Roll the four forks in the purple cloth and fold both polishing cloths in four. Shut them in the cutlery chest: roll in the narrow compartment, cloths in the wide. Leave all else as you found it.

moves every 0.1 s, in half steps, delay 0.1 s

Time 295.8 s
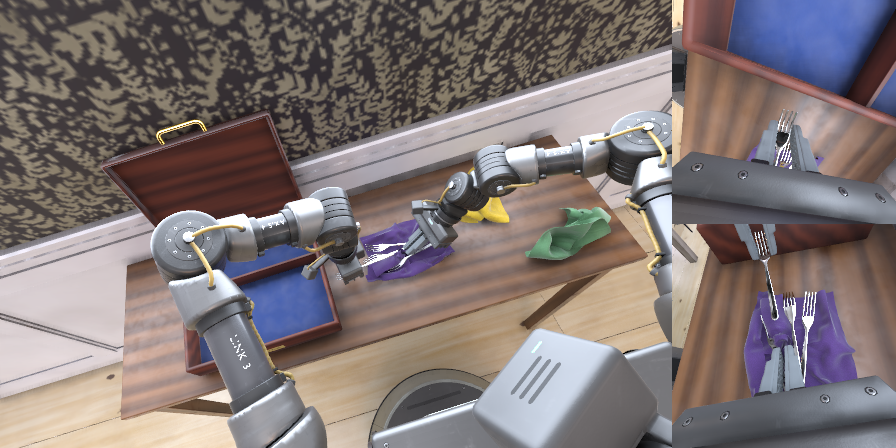C559 R514716353441577475461500592005e613641359 L476710337500600501461499592019e428615311

hold
R500498500500500500510 L501496503500508500500
R500498500500500500513e497490501 L501492507500514500500
Re496490503 L502490510500520500500
R500500500500500500519 L502490510500522500500
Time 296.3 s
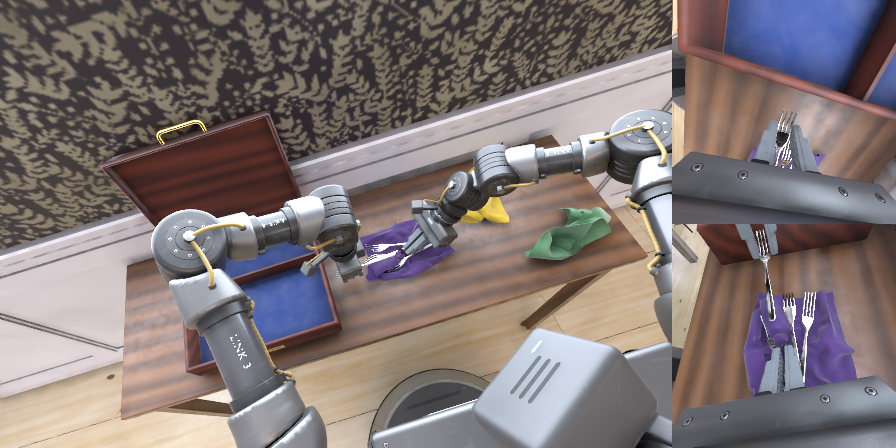C559 R514716353441577475461500592018e613640359 L477709339500600500469499595019e429614311

R500498500 L500490509500524500500
L499492511500524500500
R503496499 L499496511500526500500
R503496499 L497500510500526500500
R504494502500502500500 L497500510500526500500
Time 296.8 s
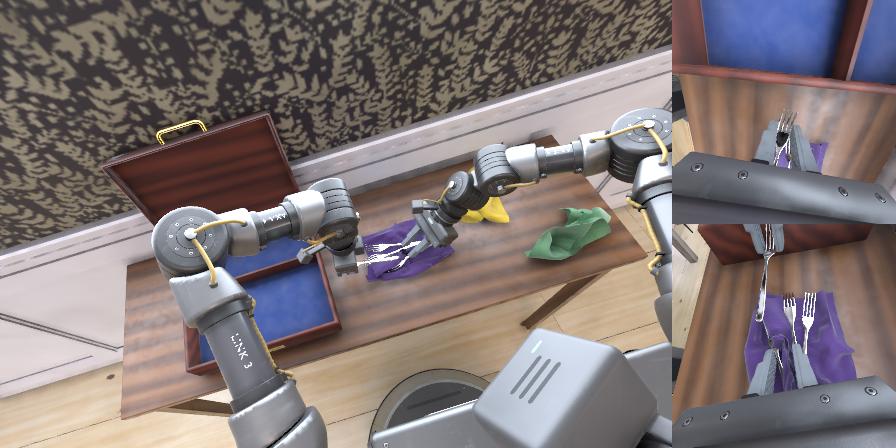C559 R514716353441577475461500592024e613639359 L476708341500600500490500600019e430612311

R504494502499502497503 L497500510503528499500
R507492503499504497500 L497500510503528499500
R509490504501504498503 L497500510502530501500
R512490503501504498500 L497500510502530501500e506492501
R513490504502504496500 L497500510502532501500e509486500
